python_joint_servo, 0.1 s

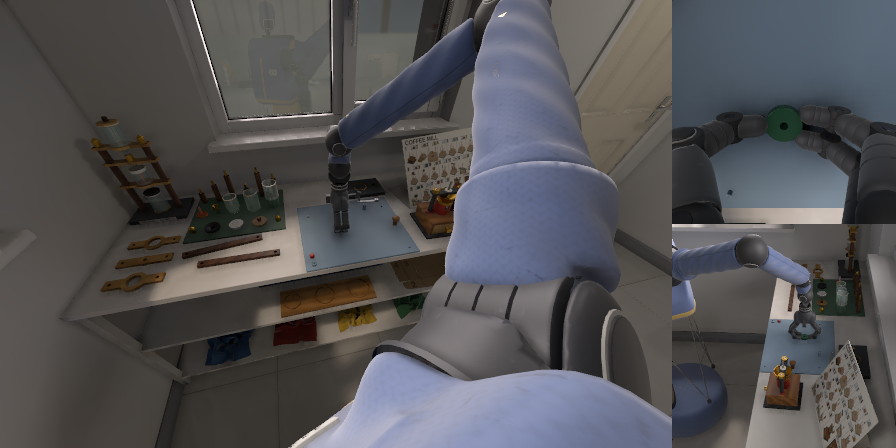R joints -43 128 15 113 -48 12 -11, 639 -518 9, 0 1 -100, -86 52 0, 30, tips 0 -28 157, 15 25 159, -15 23 159. Torso joints 584. Base. Camera 119 -62 627, 57 -48 -66, -65 -76 0
arm.servo_j([-0.759, 2.233, 0.257, 1.979, -0.836, 0.204, -0.201])
arm.gripper.move(0.030)
arm.move_thumb(0.000, -0.028, 0.157)
arm.move_index(0.015, 0.025, 0.159)
arm.move_middle(-0.015, 0.023, 0.159)
torso.move(0.584)
base.move(0.000, 0.000, 0.000)

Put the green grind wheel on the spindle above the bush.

arm.servo_j([-0.754, 2.232, 0.256, 1.981, -0.839, 0.206, -0.201])
arm.gripper.move(0.015)
arm.move_thumb(0.000, -0.024, 0.156)
arm.move_index(0.015, 0.021, 0.158)
arm.move_middle(-0.015, 0.019, 0.158)
